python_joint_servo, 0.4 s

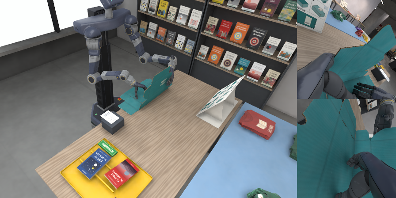R joints 51 12 -68 103 22 -60 -59, 498 -91 16, 50 -19 -84, 38 92 2, 81, tips 13 -1 124, 17 96 125, 4 96 125, -12 97 122, -28 97 106. L joints 19 34 -8 66 76 -82 9, 566 96 138, -25 -93 -26, -97 23 13, 96, tips 15 12 123, 21 -106 124, 4 -106 126, -13 -107 122, -28 -104 102. Torso joints 563. Base. Camera 1273 -1070 1088, -44 61 -66, 77 63 7
right.servo_j([0.884, 0.203, -1.187, 1.801, 0.381, -1.040, -1.034])
right.gripper.move(0.081)
right.move_thumb(0.013, -0.001, 0.124)
right.move_index(0.017, 0.096, 0.125)
right.move_middle(0.004, 0.096, 0.125)
right.move_ring(-0.012, 0.097, 0.122)
right.move_little(-0.028, 0.097, 0.106)
left.servo_j([0.326, 0.588, -0.132, 1.155, 1.324, -1.428, 0.164])
left.gripper.move(0.096)
left.move_thumb(0.015, 0.012, 0.123)
left.move_index(0.021, -0.106, 0.124)
left.move_middle(0.004, -0.106, 0.126)
left.move_ring(-0.013, -0.107, 0.122)
left.move_little(-0.028, -0.104, 0.102)
torso.move(0.563)
base.move(0.000, 0.000, 0.000)

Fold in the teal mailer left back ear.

right.servo_j([0.871, 0.214, -1.189, 1.776, 0.372, -1.041, -1.022])
right.move_thumb(0.015, -0.001, 0.124)
right.move_index(0.021, 0.096, 0.125)
right.move_middle(0.004, 0.095, 0.125)
left.servo_j([0.280, 0.749, -0.147, 0.805, 1.366, -1.359, 0.300])
left.move_ring(-0.012, -0.107, 0.122)
